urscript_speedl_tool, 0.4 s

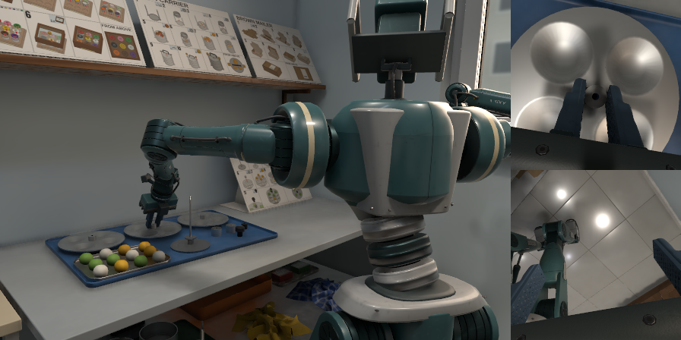R 602 148 1190, 0 100 0, 97 0 26, 110. L -336 384 1280, -31 87 39, 78 0 63, 22. Base. Camera 419, 0 15 99, 100 -2 0

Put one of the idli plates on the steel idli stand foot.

speedl(in_tool([0.000, 0.000, 0.000, 0.00, 0.00, 0.00]), a=5) # right
rq_move(0) # right
speedl(in_tool([0.043, 0.001, -0.071, 0.00, 0.00, 0.00]), a=5) # left
rq_move(254) # left
set_base([0.000, 0.000, 0.000])
